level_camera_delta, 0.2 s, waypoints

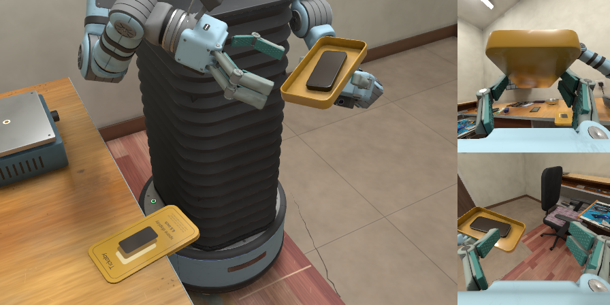R 68 370 637, 92 32 -23, -24 0 -97, 116. L 175 436 745, -52 -56 -65, -82 13 55, 91. Camera 635, 0 64 77, 100 0 0

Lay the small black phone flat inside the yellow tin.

R488522485492509486500 L498495518502512502481
